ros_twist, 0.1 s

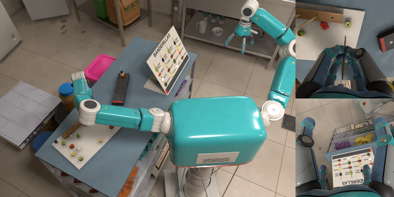R 439 -204 436, 0 0 -100, 0 100 0, 126, tips 0 -73 123, 72 0 123, 0 72 123, -72 0 123. L 304 672 168, 1 -1 -100, 98 18 1, 0, tips 0 5 124, 7 0 124, 0 -8 125, -8 0 123. Base. Camera -608 288 1313, 62 2 -78, -3 -100 -5

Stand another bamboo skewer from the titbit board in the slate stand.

right_twist: {linear: {x: 0.000, y: 0.000, z: 0.000}, angular: {x: 0.00, y: 0.00, z: 0.00}}
right_gripper: {position: 0.126}
right_thumb: {thumb_x: 0.000, thumb_y: 0.000, thumb_z: 0.000}
right_index: {index_x: 0.000, index_y: 0.000, index_z: 0.000}
right_middle: {middle_x: 0.000, middle_y: 0.000, middle_z: 0.000}
right_ring: {ring_x: 0.000, ring_y: 0.000, ring_z: 0.000}
left_twist: {linear: {x: 0.195, y: -0.124, z: 0.005}, angular: {x: 0.03, y: 0.01, z: 0.20}}
left_gripper: {position: 0.000}
left_thumb: {thumb_x: 0.000, thumb_y: 0.000, thumb_z: 0.000}
left_index: {index_x: 0.000, index_y: 0.000, index_z: 0.000}
left_middle: {middle_x: 0.000, middle_y: 0.000, middle_z: 0.000}
left_ring: {ring_x: 0.000, ring_y: 0.000, ring_z: 0.000}
cmd_vel: {linear: {x: 0.000, y: 0.000}, angular: {z: 0.00}}
